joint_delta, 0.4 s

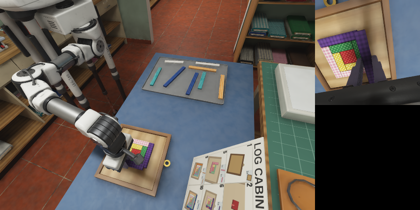R joints 78 99 -93 83 -80 88 -11, 712 -345 79, 0 1 -100, 27 -96 0, 20. Torso joints 592. Base. Camera 958 -429 638, -40 50 -77, 84 54 -9

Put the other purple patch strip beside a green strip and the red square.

R500488489502489488502480
